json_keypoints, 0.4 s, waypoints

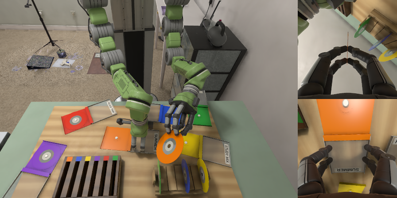R 587 -77 26, 0 0 -100, -96 29 0, 80, tips 19 -45 146, 18 50 147, -18 49 147, -18 -50 147. L 676 27 203, 75 -59 -31, 24 67 -70, 0, tips 18 6 146, 18 -6 146, -18 -6 146, -18 6 146. Base. Camera 912 -130 662, -64 17 -75, 21 98 4
{"right": {"points": [587.6, -77.6, 146.0, 635.0, -91.9, 25.8, 539.7, -62.6, 26.1], "thumb": [18.5, -45.5, 146.4], "index": [18.4, 50.2, 146.6], "middle": [-18.4, 48.9, 146.6], "ring": [-18.4, -49.8, 146.5]}, "left": {"points": [586.5, 97.2, 239.6, 678.9, 33.6, 195.8, 674.1, 20.1, 209.9], "thumb": [18.4, 6.0, 145.9], "index": [18.4, -6.1, 146.0], "middle": [-18.4, -6.1, 146.2], "ring": [-18.4, 5.7, 146.2]}, "base": [0.0, 0.0, 0.000]}

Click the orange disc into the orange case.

{"right": {"points": [587.0, -77.4, 159.2, 633.0, -92.0, 39.4, 541.7, -63.8, 39.0], "thumb": [18.4, -45.3, 146.4], "index": [18.4, 45.4, 146.5], "middle": [-18.4, 46.0, 146.6], "ring": [-18.4, -45.5, 146.5]}, "left": {"points": [586.2, 96.8, 239.9, 678.6, 33.2, 196.1, 673.8, 19.8, 210.1], "thumb": [18.4, -2.7, 142.1], "index": [18.4, 7.8, 139.2], "middle": [-18.4, 10.4, 138.1], "ring": [-18.4, -9.7, 138.9]}, "base": [-0.1, 0.3, -0.001]}
